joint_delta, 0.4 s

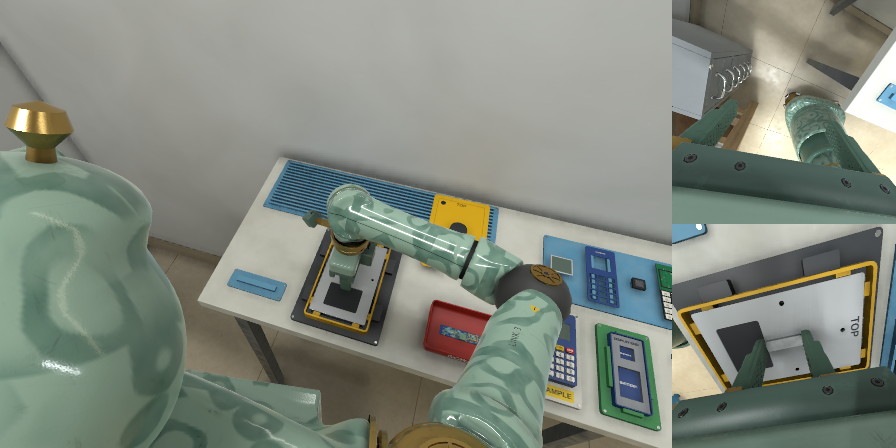R joints 73 33 -83 102 103 -108 23, 453 -130 34, -1 0 -100, 98 -18 -1, 43. L joints 98 73 -97 125 118 -102 84, 388 323 132, 0 0 -100, 0 -100 0, 110. Torso joints 315. Base. Camera 64 -167 751, 58 9 -81, 14 -99 -1

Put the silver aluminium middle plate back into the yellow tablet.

R497498500496497502497515 B500500500
